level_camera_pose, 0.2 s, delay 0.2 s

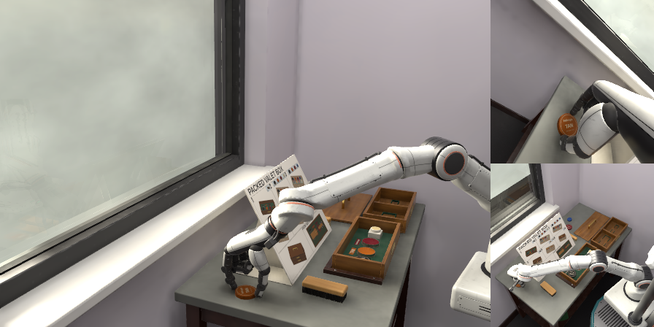R 5 682 1182, 2 100 4, -88 -1 48, 34, tips 21 27 176, 21 102 178, 9 61 99, -14 57 88, -30 56 79. Base. Camera 703, 0 27 96, 100 -1 0
R501670546502600504412499548034t500500500i500500500m500500500r500500500l500500500 B500500500

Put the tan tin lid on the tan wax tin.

R501669546501600505412499548019t501508499i500493499m500501495r500501495l500501497
